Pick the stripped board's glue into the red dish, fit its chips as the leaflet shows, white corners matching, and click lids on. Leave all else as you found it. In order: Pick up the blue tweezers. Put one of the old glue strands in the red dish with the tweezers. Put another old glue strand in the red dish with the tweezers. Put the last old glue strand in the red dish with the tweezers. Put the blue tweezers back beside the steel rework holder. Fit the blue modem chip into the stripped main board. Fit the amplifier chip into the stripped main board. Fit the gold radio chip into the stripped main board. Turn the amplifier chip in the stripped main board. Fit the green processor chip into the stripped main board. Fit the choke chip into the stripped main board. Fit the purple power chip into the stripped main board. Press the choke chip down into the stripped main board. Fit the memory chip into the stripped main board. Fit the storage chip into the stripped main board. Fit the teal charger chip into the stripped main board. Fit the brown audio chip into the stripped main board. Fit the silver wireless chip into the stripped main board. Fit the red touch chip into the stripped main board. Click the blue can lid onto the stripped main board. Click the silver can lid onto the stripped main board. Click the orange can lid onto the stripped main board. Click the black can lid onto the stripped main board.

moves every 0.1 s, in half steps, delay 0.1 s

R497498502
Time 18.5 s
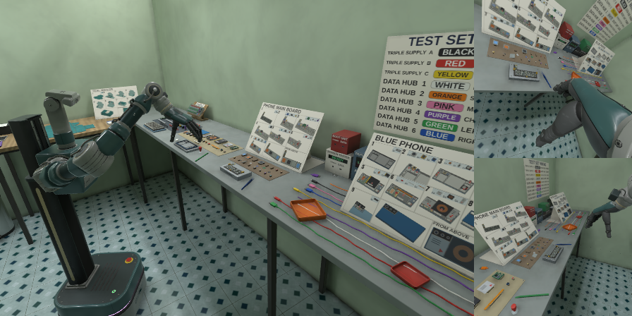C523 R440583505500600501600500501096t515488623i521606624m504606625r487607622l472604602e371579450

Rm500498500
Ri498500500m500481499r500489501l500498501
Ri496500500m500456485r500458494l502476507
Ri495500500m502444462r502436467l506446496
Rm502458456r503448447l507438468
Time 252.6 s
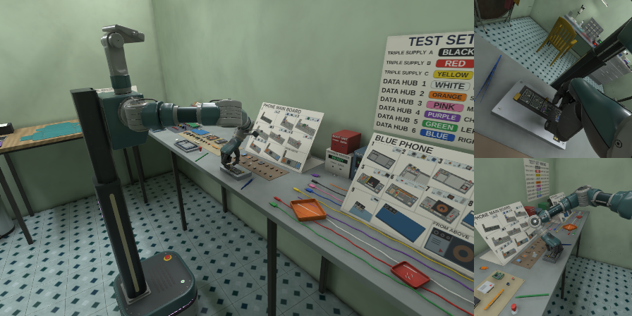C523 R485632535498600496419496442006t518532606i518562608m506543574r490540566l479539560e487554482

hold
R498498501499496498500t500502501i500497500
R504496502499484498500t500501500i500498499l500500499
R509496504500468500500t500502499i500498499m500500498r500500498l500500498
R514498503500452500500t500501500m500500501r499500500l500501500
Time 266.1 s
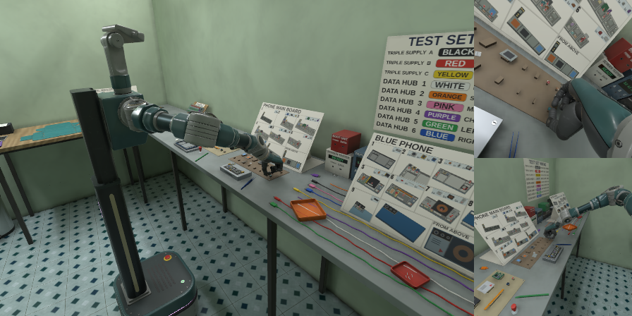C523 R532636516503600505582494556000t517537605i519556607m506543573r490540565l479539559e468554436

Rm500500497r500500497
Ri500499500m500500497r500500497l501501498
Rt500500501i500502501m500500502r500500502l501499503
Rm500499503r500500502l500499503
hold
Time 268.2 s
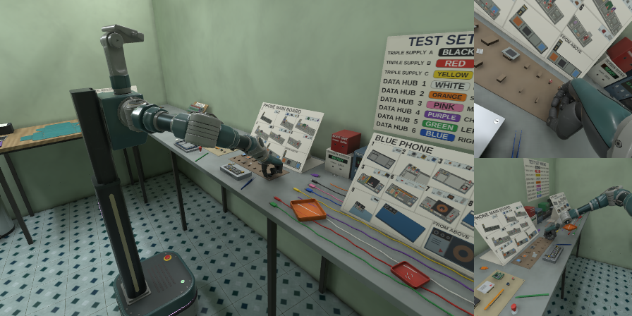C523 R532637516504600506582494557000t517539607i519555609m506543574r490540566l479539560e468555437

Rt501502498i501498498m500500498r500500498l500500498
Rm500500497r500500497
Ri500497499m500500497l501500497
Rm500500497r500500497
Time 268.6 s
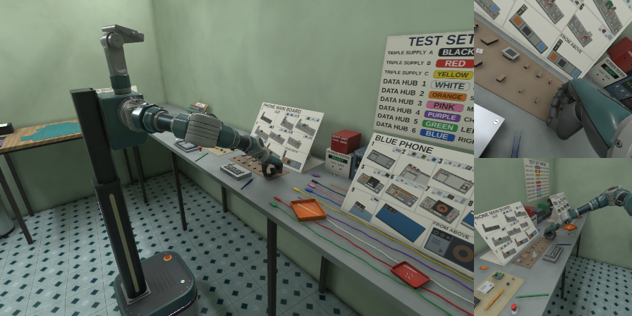C523 R532638516503600505582494557000t518539605i519555607m506544571r490540564l479539558e468555437

Rm500500497r500500497l501501497
Rm500500497r500500497
hold
Rm500501498r500501498l500501498
hold
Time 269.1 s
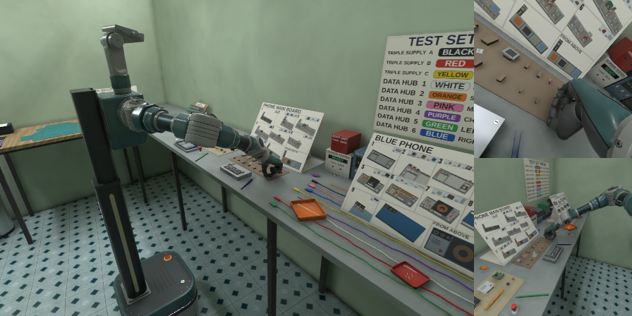C523 R532638516503600505582494557000t518539605i519555607m506545567r490541559l479541554e468555437

hold
R497496499i500498499
R497488499t500501500m500499500l500500501
R496480500i500499500m500499501r499500501l500499501
R497476502m500499502l500499502
R497482502r500500502
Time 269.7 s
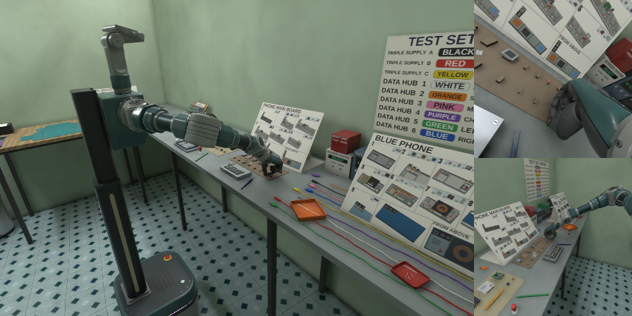C523 R532635516503600505582494557000t518538606i519555608m506544567r490541560l478540554e468554436

Rm500500502
Rl501500501
Rr500500501
Rm500500501
R495498503500504500500
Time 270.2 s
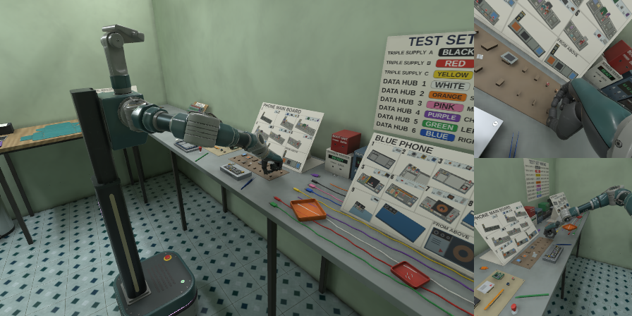C523 R532634516503600505582494557000t518539606i519555608m507543570r490541562l479540556e467554436

R494496509500512500500r500500501l500500501
R492496514500524500500
R492496517500532500500
R490500518500536500500m500500501e519500523
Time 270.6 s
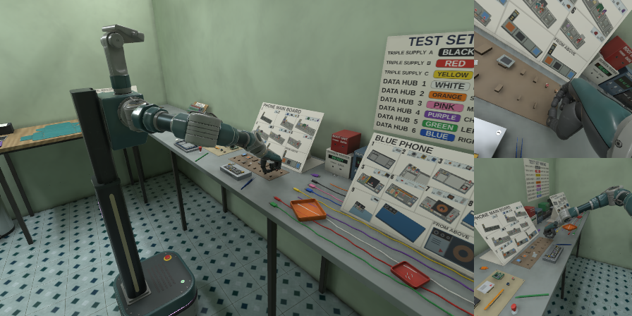C523 R531633518504600505589494545000t518539606i519555608m507543570r490541563l479540557e469555438

R490500518500538500500e521496527
R491498520500540500500
R491500520500540500500
R491500520500538500500
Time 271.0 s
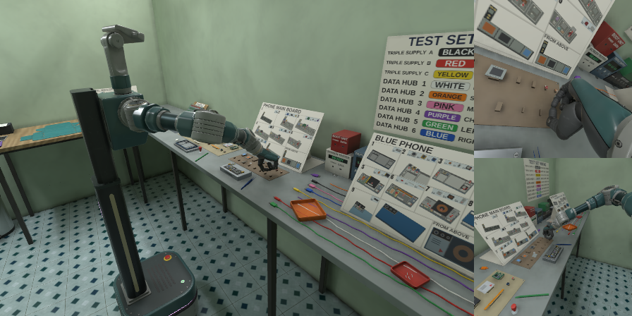C523 R530634522505600505598494519000t518539606i519555608m507543571r490541563l479540557e473554444

R490502518500538500500t499500500
R492500517500538500500
R491500520497538499500
R491500520497538499500
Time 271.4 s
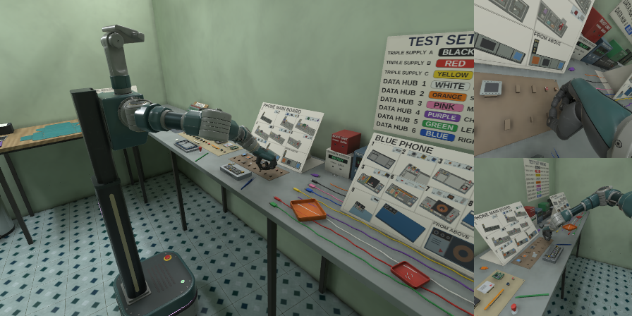C523 R528634526506600504600494492000t517538606i519555608m507543571r490541563l479540557e478555452

R491500520500540500500
R491500520500540500500
R491500520500538500500t501500500
R491500520500538500500
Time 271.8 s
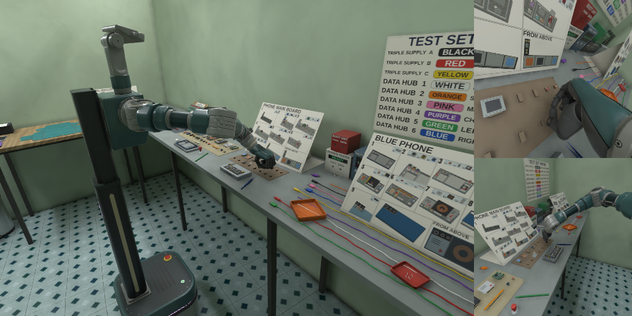C523 R527634530507600502594495466000t517538606i519555608m507543571r490541563l479540557e482556462

R493500519500538500500
R491502520498538501500e515504554
R491500520497538499500t500501500e513506555
R491500520499538498500e511504552
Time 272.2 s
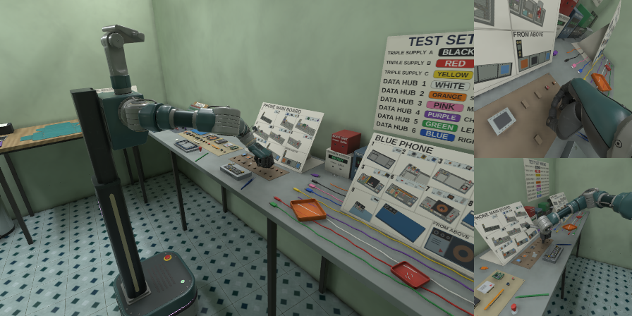C523 R526635534507600500581495442000t518538606i519554608m507543571r490541563l479540557e485558472

R493500519500538500500e508510547
R493500519500538500500e506512548
R491502520500538500500
R492508517500530500500
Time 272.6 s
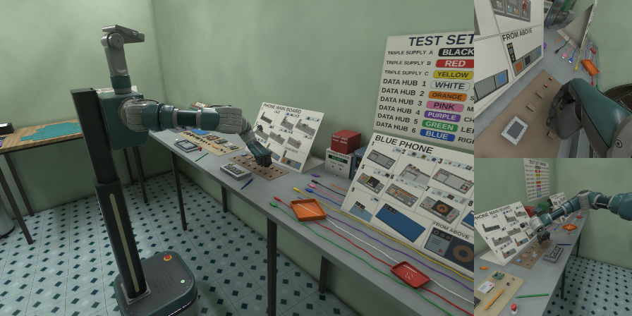C523 R525635538507600499563495422000t518538606i519555608m507543571r490541563l479540557e486560482

R495512510
R497510507
hold
R498500501
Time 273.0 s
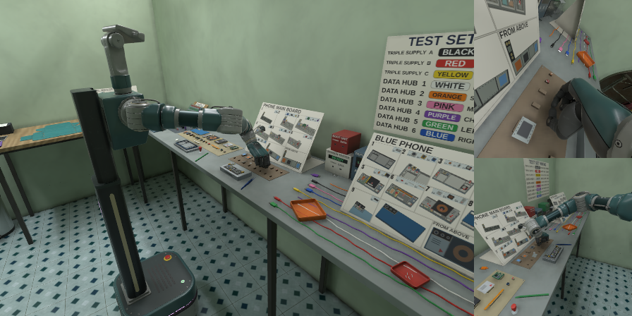C523 R524637539506600499557495418000t518538606i519555608m507543571r490541563l479540557e487561485

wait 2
R497504499
R496506498
R496508498
R497504499
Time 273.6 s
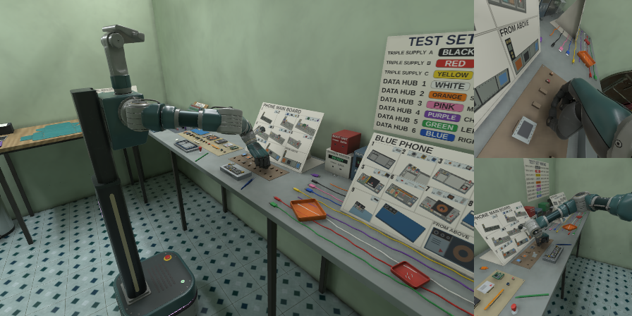C523 R524638539506600499557495418000t518538606i519555608m507543571r490541563l479540557e487562485

R497502499
hold
hold
Rt500499500i500501500
Rt500498500i500502500
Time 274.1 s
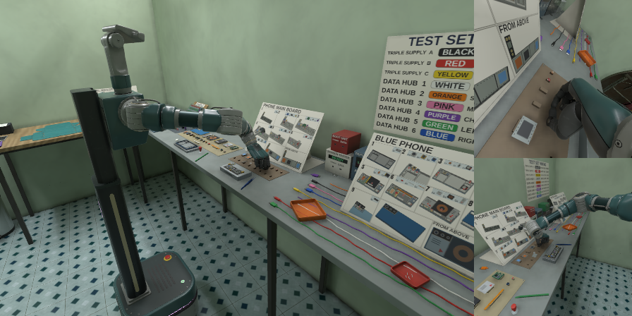C523 R524639539506600499558495418000t518538606i519555608m507543571r490541563l479540557e487562485

Rt500497500i500503500
Rt500497500i499503500
Rt500496500i499503500
hold
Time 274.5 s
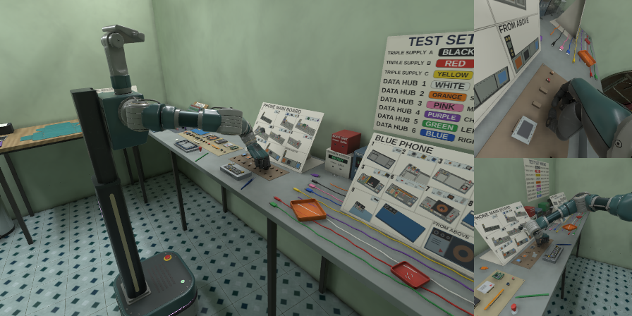C523 R524639539506600499557495418000t517536606i519557608m507543571r490541563l479540557e487562485

Rt500497500i500501500
hold
hold
hold
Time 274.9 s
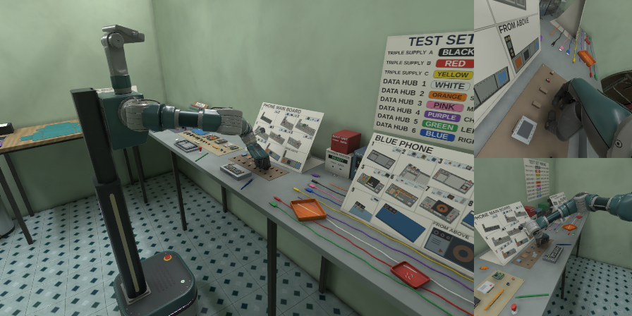C523 R524639539506600499557495418004t517532606i518559608m507543571r490541563l479540557e487562485

hold
Rt500501500
hold
hold
hold
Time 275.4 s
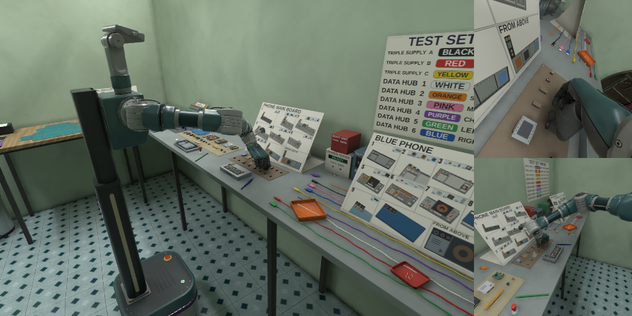C523 R524639539506600499557495418003t517533606i518559608m507543571r490541563l479540557e487562485

R498496497497494499500
R496494490497486499500
R496494486500478500500
R497498483501472502500
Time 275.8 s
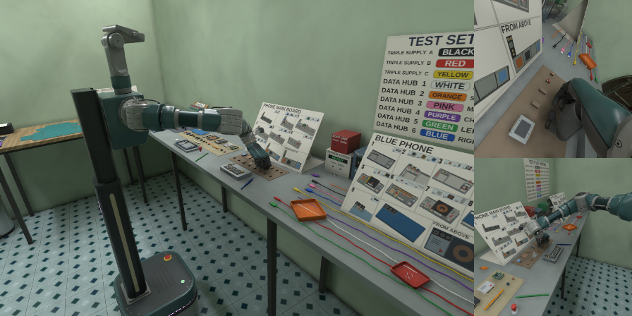C523 R524638537507600498564495423003t517533606i518559608m507543571r490541563l479540557e486561482

R497500483500468500500t501501501
R496500486500470500500
R497500488500480500500
R498500489500490500500
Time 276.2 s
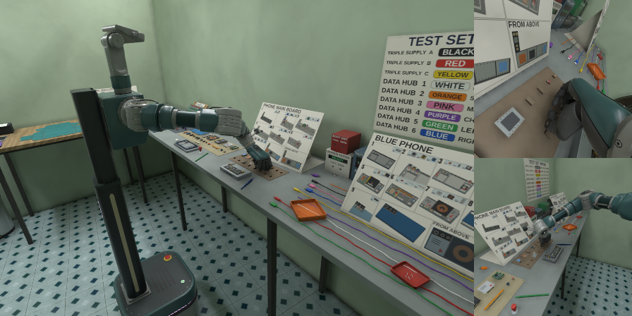C523 R524639534506600500578495437002t518534607i518559608m507543571r490541563l479540557e485560475

Rt500500499
Rt499500499
hold
hold
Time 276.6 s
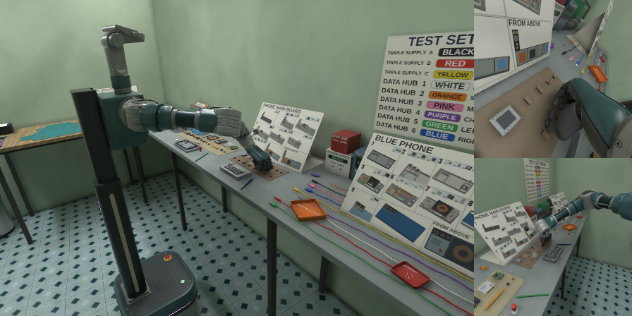C523 R524639533506600500579495439002t518534606i518559608m507543571r490541563l479540557e485559474

Rt500499500
R494498499
R493498497
R492498495
R492500495
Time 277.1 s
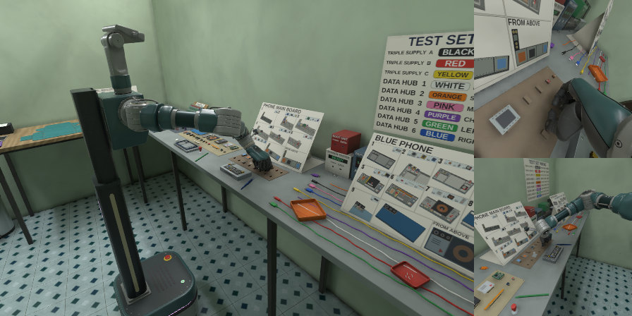C523 R524639533506600500579495438003t518533606i518559608m507543571r490541563l479540557e485559473

R491500496
R492500498498500501500
R491498496
R491498496
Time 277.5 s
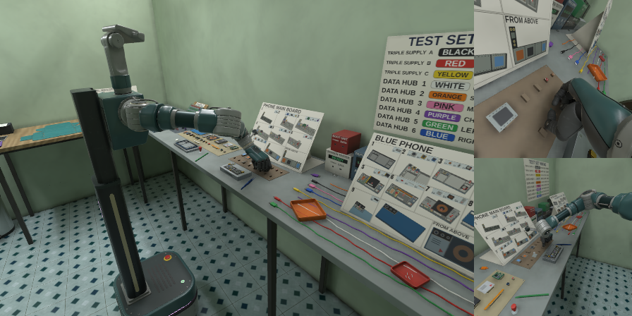C523 R523639532506600499579495438003t519533606i518559608m507543571r490541563l479540557e485559473

R490498495t499500500
R492498495t499500500
R493498497
hold
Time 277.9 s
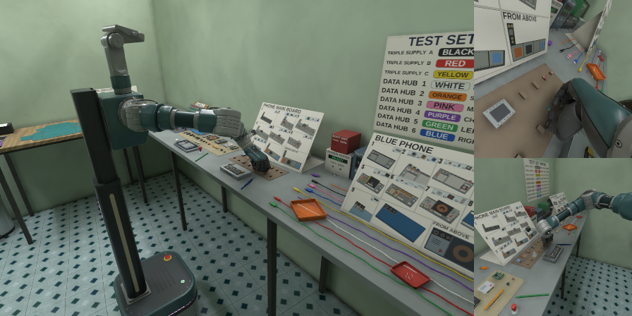C523 R521639531506600499579495438003t518533606i518559608m507543571r490541563l479540557e485559472

hold
Rt500501500
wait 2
R497494499500496500500
R498488501502492499500
R500484507502490499500
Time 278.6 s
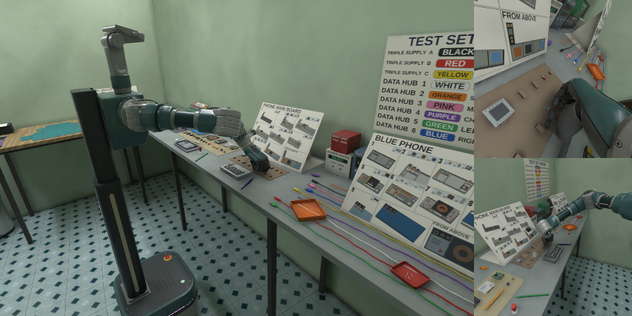C523 R521638531506600499580495440003t517533607i518559608m507543571r490541563l479540557e485559471

R502488511501490497500
R502492511i500501500m500500501r500500501l500500501
Rm500500502r500500502
R497498502l500500502
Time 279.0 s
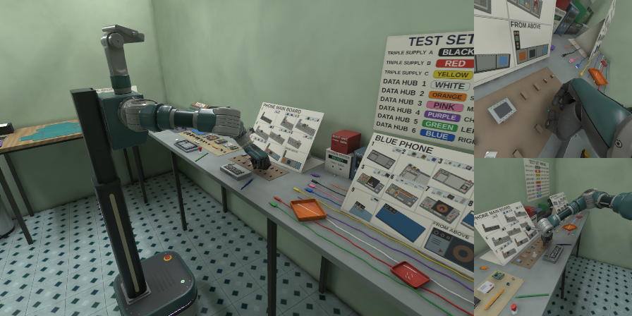C523 R522636533507600500583494444003t517534606i518560608m507543571r490541563l479540557e485558471

Rt500502500i500498500m500500502r500499502l500499502
Rt500503499i500497499
Rt500502500i500498500
Rt500503499i500497499l501500500
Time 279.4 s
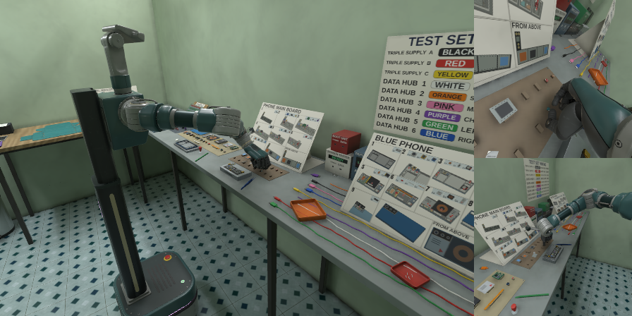C523 R522636533507600500583494444000t518537606i518557607m507543574r490540566l479539560e485558471

Rt500500501i500501500
Ri500501500
hold
Rt500499500
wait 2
R499508503
R500516504
R499520503
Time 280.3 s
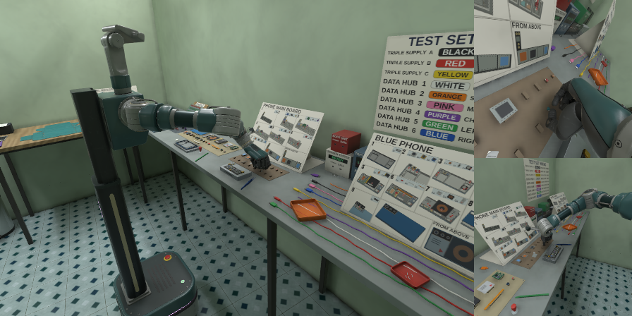C523 R522637533507600500583494444000t517536607i518558608m507543574r490540566l479539559e485559472

R498514501
R497508499
hold
hold
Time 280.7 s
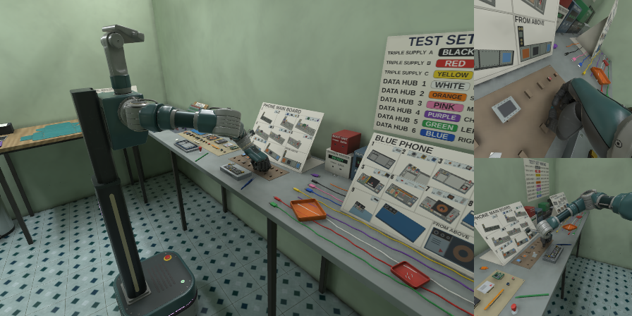C523 R522639533507600500583494444000t517537605i518558607m507543574r490540566l479539559e485560472

Rt500501501i500498500
Rt500503501i500496501
hold
R497504499i500496501
Rt500498500i500498500
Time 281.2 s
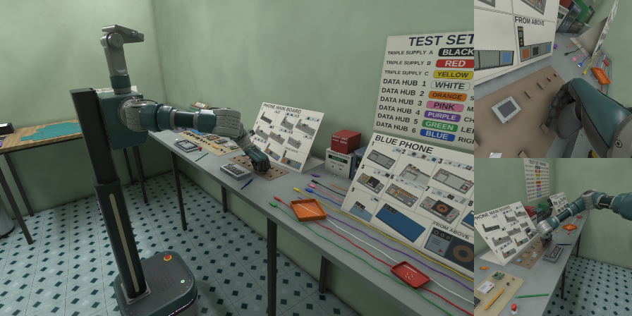C523 R522639533507600500583494444000t517538606i519555608m507543574r490540566l479539559e485560472

Rt500501499i500498499m500500499r500500499l500500499
R496506500501498502500m500500497r500500497l500500497
R496504500i500498499
Rm500500497r500500497
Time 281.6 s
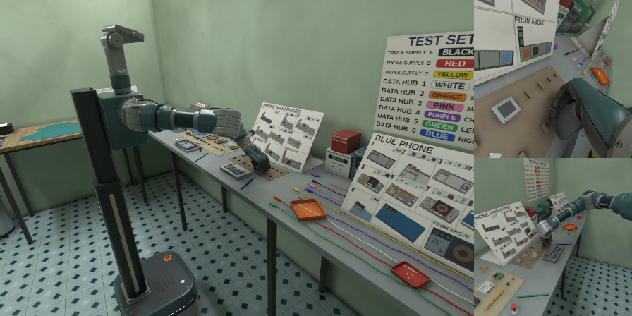C523 R522640533507600501583495444000t517538605i519555607m507543571r490540563l479539557e485560472

Rm500500497r500500497l500500498
hold
Rm500500497r500501498l500501498
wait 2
R496496500m500501499r499501499
R496490500i500499500m500501500r499501500
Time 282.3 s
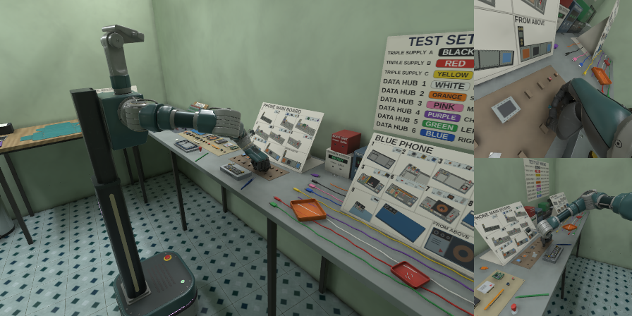C523 R522640533507600501583495444000t517538605i519555607m507543567r491541560l479540554e485560472

R497480499m500500501
R497476499m500500502r500500501l500500501
R497482499r500500502
R497492502m499500502
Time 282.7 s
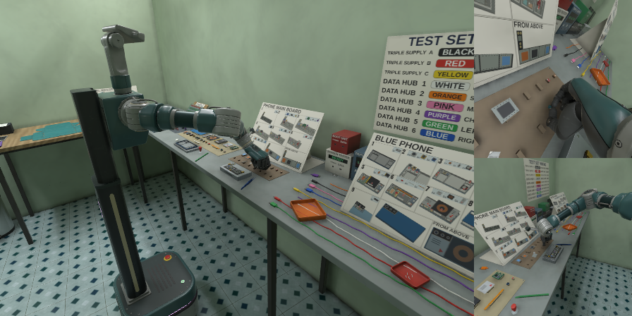C523 R522636533507600501583495445000t517538606i519555608m507544568r490541560l478540555e485558471

Rl501500501
Rt500501500
Rm500500501
R501500502r500499501
